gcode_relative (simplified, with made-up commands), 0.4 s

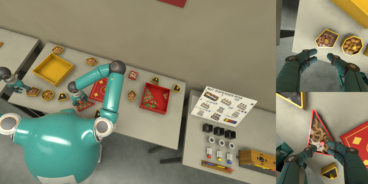R 295 -35 65, -1 -1 -100, 71 -70 0, 26, tips 0 -22 146, 12 21 147, -12 21 146. L 348 347 105, 1 0 -100, 0 -100 0, 26, tips 0 22 146, 12 -21 146, -12 -20 146. Base. Camera -148 -285 1208, 42 -14 -89, -2 -99 14

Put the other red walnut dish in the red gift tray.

T1 G91 G1 X-0.7 Y0.0 Z-1.4 A0.0 B0.0 C0.0 S23.7
T1 M100 (thumb) 0.0 3.4 0.3
T1 M100 (index) 0.0 -2.9 -0.4
T1 M100 (middle) 0.0 -2.1 0.0
T2 G91 G1 X0.0 Y0.0 Z0.0 A0.0 B0.0 C0.0 S25.9
